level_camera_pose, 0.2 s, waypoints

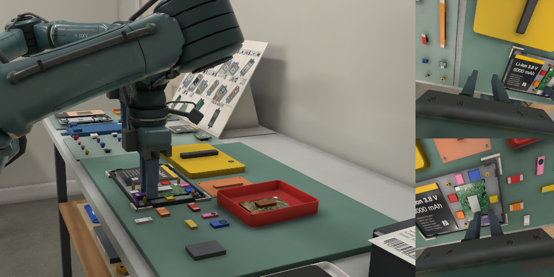R -101 308 823, 0 100 -1, 42 0 -91, 19. L -171 256 1045, 0 100 0, 42 0 -91, 32. Base. Camera 341, 0 25 97, 100 -2 0
R475577456500600499542500409019 L457564511500600500542500409032 B500500500

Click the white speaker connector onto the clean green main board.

R475573455
